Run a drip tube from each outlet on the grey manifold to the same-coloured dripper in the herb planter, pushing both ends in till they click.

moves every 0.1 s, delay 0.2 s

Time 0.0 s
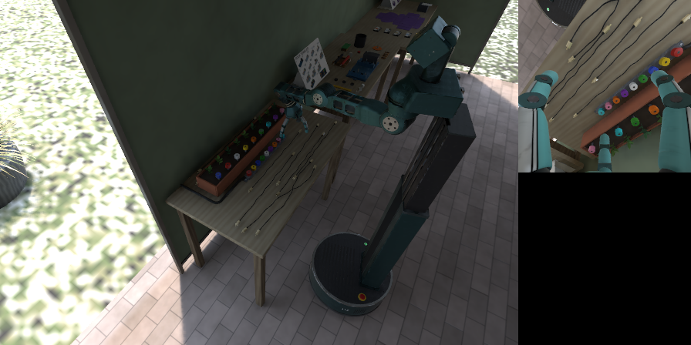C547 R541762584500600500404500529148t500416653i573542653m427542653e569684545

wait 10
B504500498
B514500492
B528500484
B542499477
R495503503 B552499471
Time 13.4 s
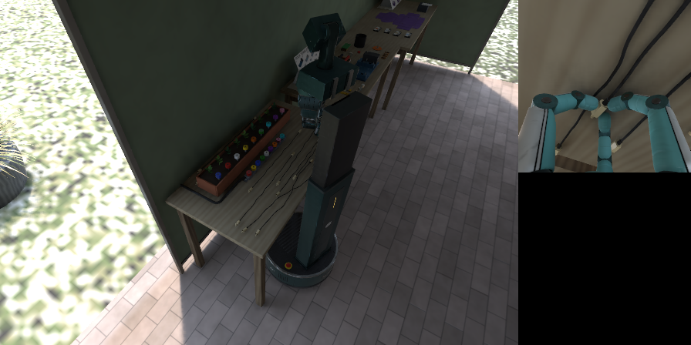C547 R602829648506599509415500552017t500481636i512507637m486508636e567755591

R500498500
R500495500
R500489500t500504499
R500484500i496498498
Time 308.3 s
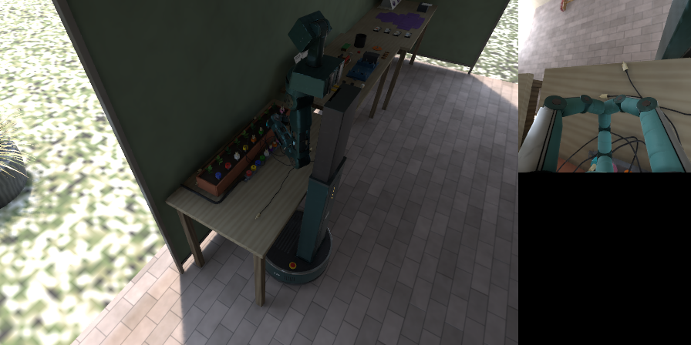C547 R565784595564577505432559457000t500492635i504502637m493504637e548770530

Rt500501496i492496491m510494491
Rt500500497i495497493m508495493
Rt500495499i502501496m500500496
Rt500489502i512507500m490506500
Rt500487503i516509501m485509501
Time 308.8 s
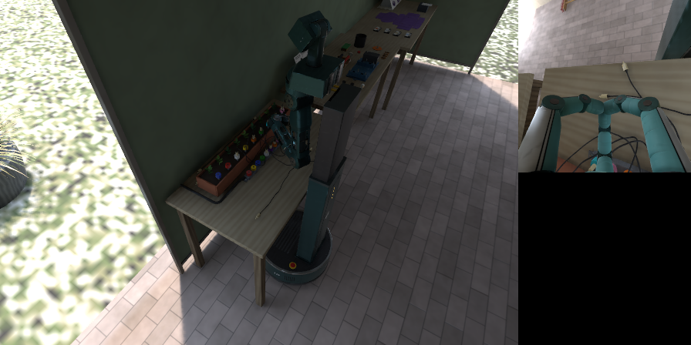C547 R565784595564577505432559457000t500490634i504503636m493504636e548770530

Rt500491503m487507502
Ri507504501m493504501
Rt500500501m498501500
Rt500501500m501500500
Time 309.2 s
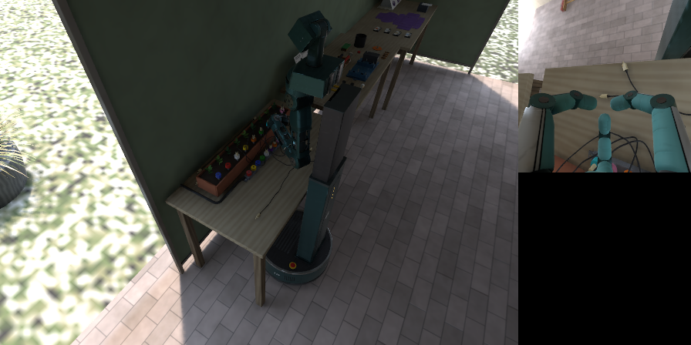C547 R565784595564577505432559457026t500478636i518510636m481511636e548770530

Rt500496499i504502500m496502500
Rt500490500i509505500m492505500
Rt500487505i513507507m487507507
Rt500489507
hold
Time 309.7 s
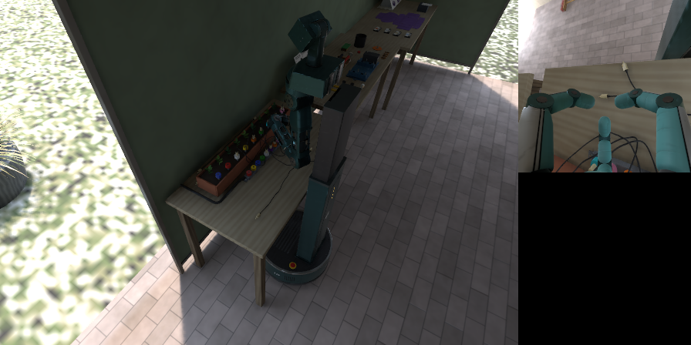C547 R565784595564577505432559457037t500473636i523513636m477513636e548770530

Ri502501502m498501502
Rt500500501i500500501m500500501
hold
hold
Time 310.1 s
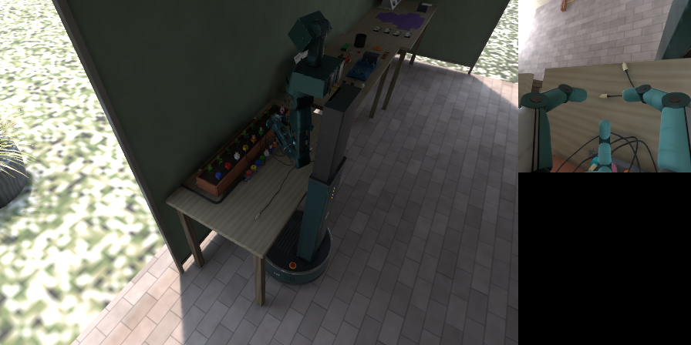C547 R565784595564577505432559457059t500463643i533519643m467519643e548770530

hold
Rt500495505i503502505m497502505
Rt500490509i508505509m492505509
Rt500488508i510506508m490506508
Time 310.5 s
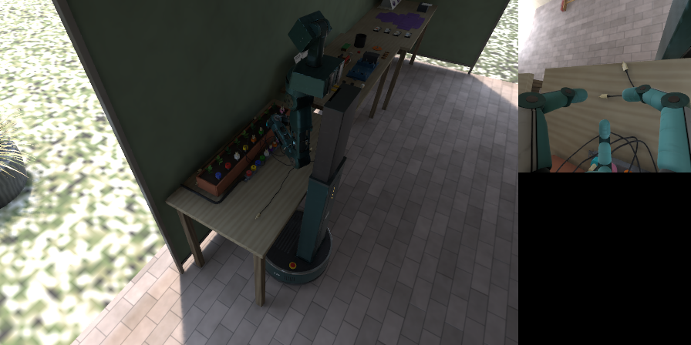C547 R565784595564577505432559457059t500463644i533519644m467519644e548770530

Rm493504504
hold
hold
hold
hold
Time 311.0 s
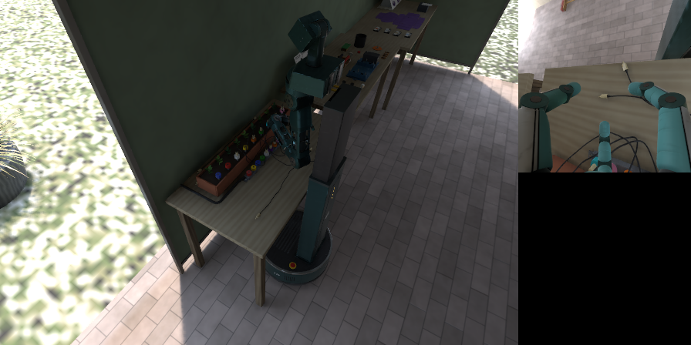C547 R565784595564577505432559457083t500450653i543525652m457525652e548770530

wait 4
R489498499500500501500t500505500i496498500m504498500
R477497498501499503500
R470498498501493508500t500505499i496497500m504498500
R470500498501487514500t500504498i496498498m504498498
R472504499499487519500t500510498i488493498m512493498
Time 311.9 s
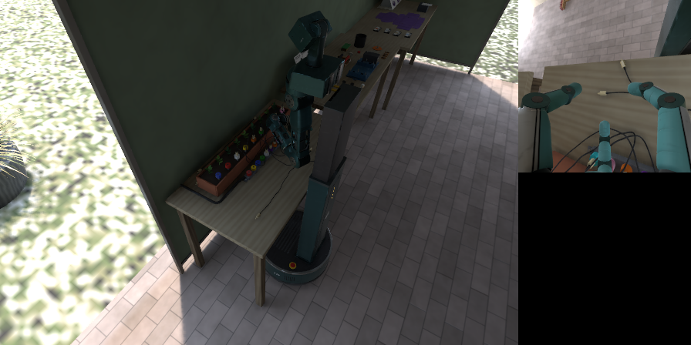C547 R561784595562578506431559457078t500453653i541524653m459524652e548770532

R474510501497491522500t500502498i499499499m501499499
R479517505495498523500t500499499i501500499m499500499
R484521509494504523500
R491521512493508521500
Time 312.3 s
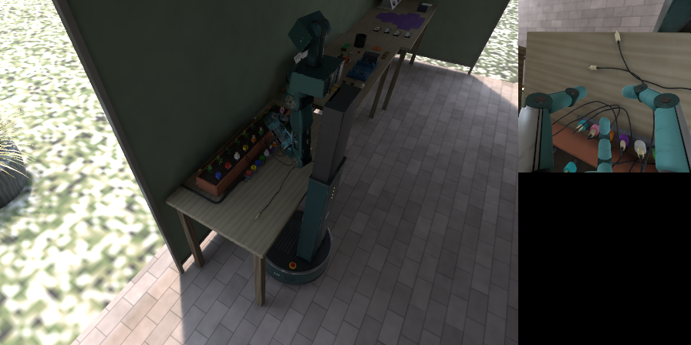C547 R548786595539591514426540446060t500461651i533519651m467519651e550770531

R496518513494509518500
R499514512495508513500
R501509510497506508500
R501505506498504504500
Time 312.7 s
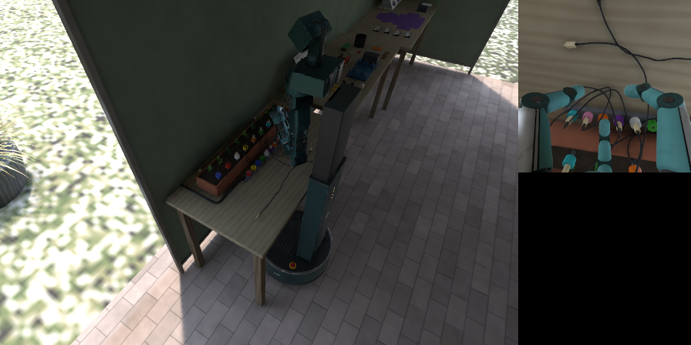C547 R543795599511599504414511451069t500457650i537521650m463521650e544771535

hold
R500500500500500500500
hold
Rt500502497i498499497m502499497
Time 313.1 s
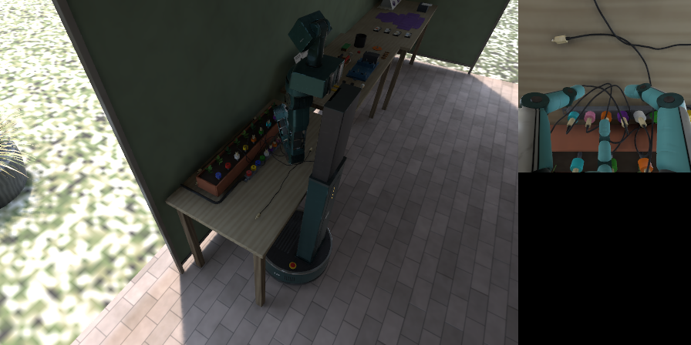C547 R543797602503600500410503456069t500457650i537521650m463521650e542771538

Rt500506499i492496498m508496498
Rt500502497i498499497m502499497
Rt500506499i492496498m508496498
R501501499500501500500t500499498i501501497m499501497
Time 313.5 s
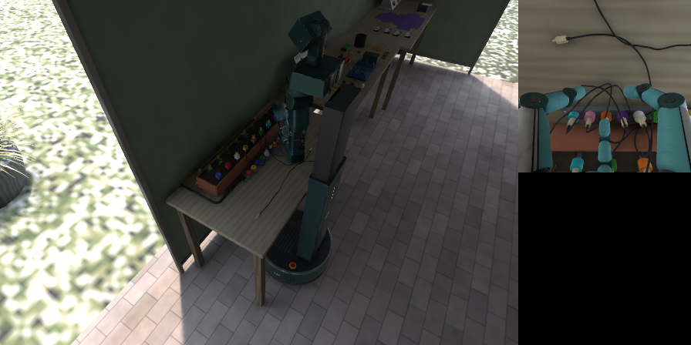C547 R543797602503600500410503456064t500460648i534520648m465520648e542771538

R510504497501506500500t500502495i500500497m500500497
R522507495501513499500t500509495i491495496m509495496
R535511490501520499500t500500499i501501498m499500498
R543513486501525498500t500502499i496498498m504498498
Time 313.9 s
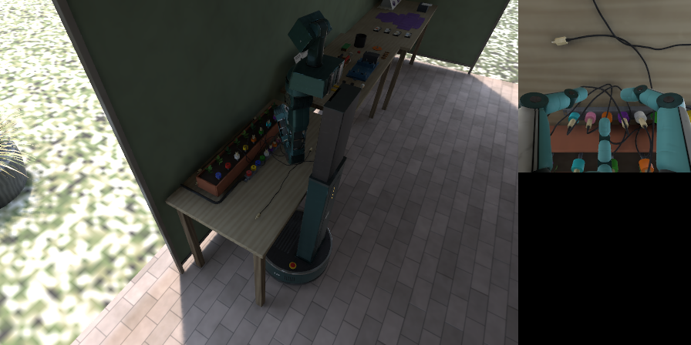C547 R544798601503600500409503459057t500462646i531518645m469518645e542771537

R548512480501527497500t500509496i488493493m512493493
R549509478501528497500t500499499i502501500m498501500
R545508481501528497500t500495500i506503500m494503500
R540508487501528497500t500495499i505503497m495503497
